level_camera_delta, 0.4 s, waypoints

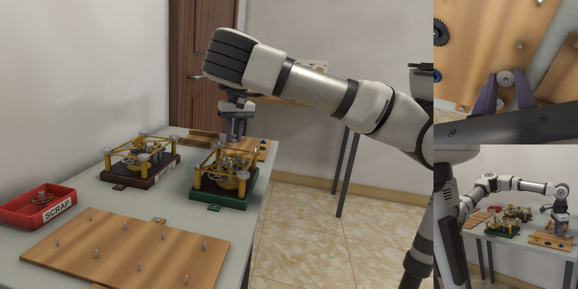R 71 272 860, -1 100 0, -96 -1 -28, 24. Base. Camera 294, 2 33 94, 100 -6 0

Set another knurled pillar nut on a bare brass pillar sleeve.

R499481499500499500495 B500500500
